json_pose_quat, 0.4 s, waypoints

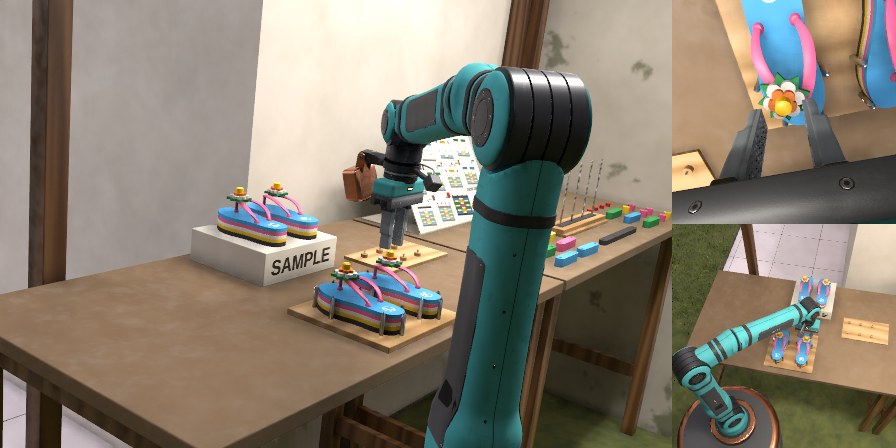R 524 -205 129, 1 0 -100, -33 95 0, 32. Camera -636 732 526, 80 -55 -25, -54 -83 11
{"arm": {"position": [0.524, -0.205, 0.129], "rotation": [0.003, -0.165, 0.986, 0.001], "gripper": 0.032}}

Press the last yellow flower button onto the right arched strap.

{"arm": {"position": [0.505, -0.205, 0.217], "gripper": 0.110}}
